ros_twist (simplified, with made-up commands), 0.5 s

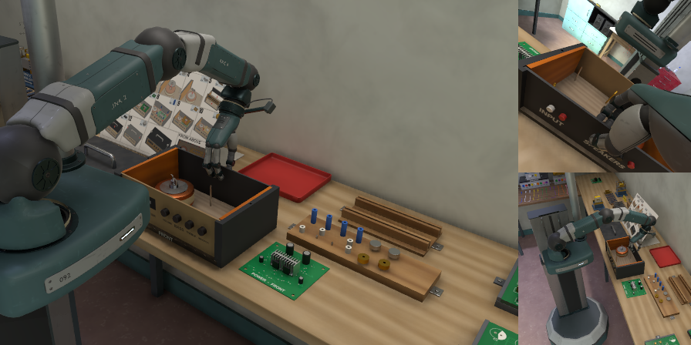R 72 538 102, 13 -4 -99, -15 -99 2, 21, tips 16 29 124, 23 66 125, 4 65 125. Base. Camera 669 -433 722, -40 78 -48, 88 48 5

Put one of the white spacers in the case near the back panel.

twist: {linear: {x: 0.018, y: -0.003, z: 0.104}, angular: {x: 0.12, y: -0.14, z: -0.22}}
gripper: {position: 0.020}
thumb: {thumb_x: 0.000, thumb_y: 0.000, thumb_z: 0.000}
index: {index_x: -0.001, index_y: -0.002, index_z: 0.002}
middle: {middle_x: 0.000, middle_y: 0.000, middle_z: 0.000}
cmd_vel: {linear: {x: 0.000, y: 0.000}, angular: {z: 0.000}}
